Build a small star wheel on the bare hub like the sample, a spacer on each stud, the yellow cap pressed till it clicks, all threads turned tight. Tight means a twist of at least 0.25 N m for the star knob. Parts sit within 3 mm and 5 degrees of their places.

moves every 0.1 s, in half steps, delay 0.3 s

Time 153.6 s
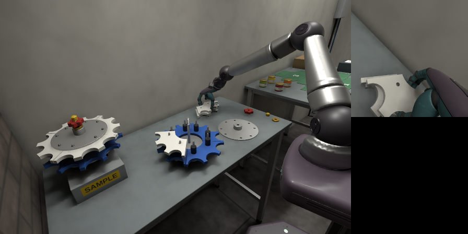C529 R536618498500600500426500567057t515511624i523583625m507583625r490540559l479540554e619523432

R481460465500452500500
R478466460500450500500i500488499m499487497r500501499l500501499e539548522
R477470458500450500500
R477474458501450502500
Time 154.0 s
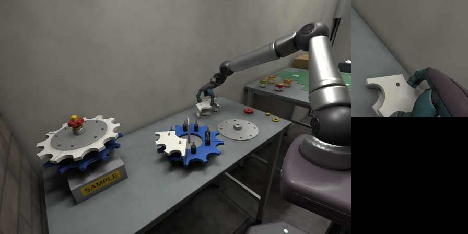C529 R535611496500600500418500557057t515511624i523583625m507583625r490541557l478541552e624525432

R477476458501448502500r499502499
R479478457500448500500
R477478458500448500500
R476478456498450501500
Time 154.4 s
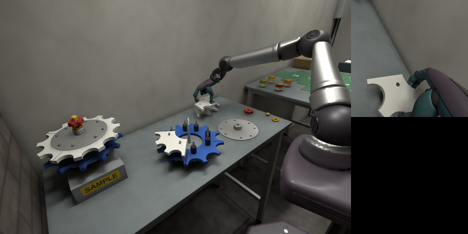C529 R531606490500600500405500532057t515511624i524583625m506583625r490542556l478541551e629532436

R476480456498450501500
R476480456498450501500
R476480456500448500500
R476480456500448500500
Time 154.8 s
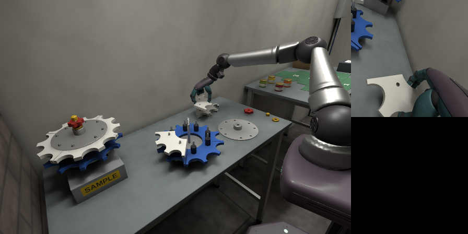C529 R528603483500600501400500504057t515511624i524583625m506583625r490543556l478542551e629538439

R476482456500450500500e464528517
R476482456500450500500e461526517
R476482456500450500500e456522515
R476482456500450500500e453522514
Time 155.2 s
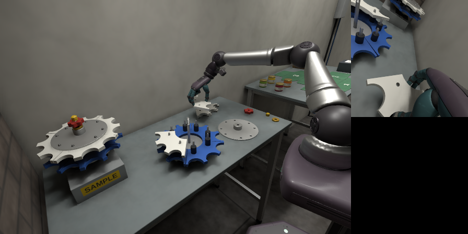C529 R524600477500600500403500476057t515511624i524583625m506583625r490543556l478542551e626543442

R475482454500448500500e447514511
R476484456500448500500e446514509
R476484456500448500500e442512507
R475484454500450500500
